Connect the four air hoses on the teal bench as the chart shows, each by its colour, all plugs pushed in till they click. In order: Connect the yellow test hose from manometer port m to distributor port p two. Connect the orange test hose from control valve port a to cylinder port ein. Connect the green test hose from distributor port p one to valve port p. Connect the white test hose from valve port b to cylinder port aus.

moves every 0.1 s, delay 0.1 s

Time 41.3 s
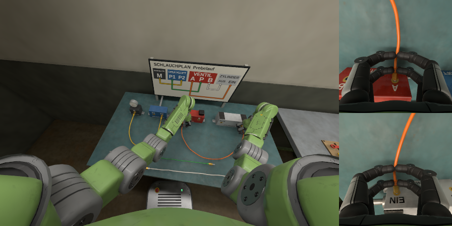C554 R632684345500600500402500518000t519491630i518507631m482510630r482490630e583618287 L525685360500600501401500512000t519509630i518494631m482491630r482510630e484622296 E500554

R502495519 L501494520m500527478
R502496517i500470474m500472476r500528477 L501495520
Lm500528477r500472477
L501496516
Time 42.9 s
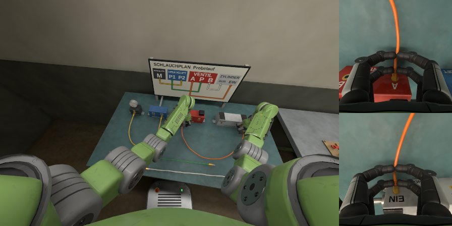C554 R632684344500600500402500519000t518492630i518507631m482509630r482490630e582619284 L525684360500600502401500512000t519509630i518494631m482491630r482509630e483623293 E500554

R499499500t500487501i500514499m500512500r500489500 Lt500512499i500485499m500488500r500512500
Rt500485502i500518500m500514501r500486501 Lt500514500i500482500m500486501r500514501
Rt500486502i500518501m500516502r500485502 L499499500t500513502i500482501m500485502r500515502
Rt500495500i500508501m500507501r500493501 Lt500505501i500492501m500493501r500507501
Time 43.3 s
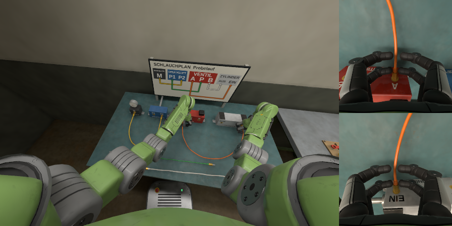C554 R632684345500600501402500518018t518481631i518516629m482517630r482483629e583619285 L525684360500600502401500512019t518519629i518484629m482483629r482517629e483623293 E500554

Rt500500499m500502500r500498500 Lt500500501i500498501m500498501r500502501
R499497498i500499500r500501500 L498498498m500501500r500499500
R499492497m500499500 L498492497t500499500i500501500
R497486496i500499500m500499500 L497486496500499500500i500501500m500501500
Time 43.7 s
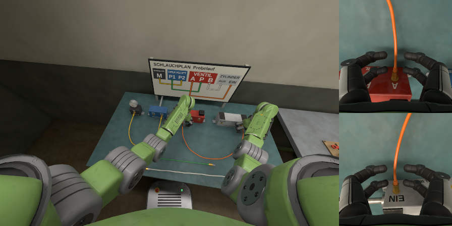C554 R632683344500600500402500518031t518477630i518524630m482524631r482476630e582619284 L525684360500600502401500512031t518523631i518476631m482476631r482523631e483624293 E500554

R491482493500503500500 L489482493500497500500
R484480490500507500500 L479480490500493500500
R474485487500511500500 L465485487500489500500
R466492485500514500500 L454492485499485500500
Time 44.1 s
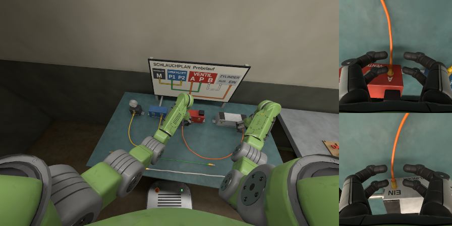C554 R627676341500600501403500525030t518477630i518523630m482523631r482477630e577620279 L519676357500600503400500504030t518523631i518477631m482477631r482523630e477628288 E500554

R462496484499515500500e477507482 L448496484499483500500e486510493
R462497485499516501500e478505482 L448496485499483500500e476516484
R463498485500516501500 L449497485500483500500e476517482
R464498485500516501500 L450499485500483501500e478515483
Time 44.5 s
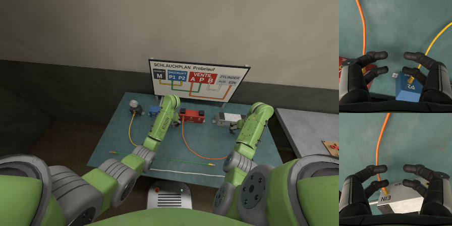C554 R614675336501600501410500545030t518477630i518523630m482523631r482477630e570623273 L500675351501600502401501483030t518523631i518477631m482477631r482523630e469635283 E500554

R464497486499516500500 L450498485499483501500
R464499487499516500500 L449499485499483501500
R464499489500516501500 L449499485499483501500
R466499492500516501500 L449500485499483500500
